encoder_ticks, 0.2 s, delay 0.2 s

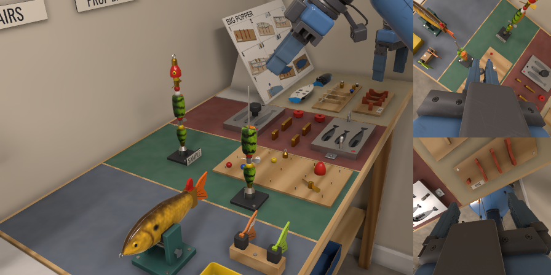R joints -31 23 88 0 -110 31, 496 32 122, 0 0 -100, 0 -100 0, 94. L joints 41 11 126 -4 -98 4, 438 545 270, 42 45 -79, 73 -69 0, 12. Torso joints 787. Base. Camera -66 1063 489, 73 -51 -46, -59 -80 -6
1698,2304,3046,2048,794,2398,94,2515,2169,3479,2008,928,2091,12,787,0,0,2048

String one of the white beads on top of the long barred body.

1699,2304,3047,2048,794,2397,94,2606,2243,3378,2046,957,2048,8,787,0,0,2048
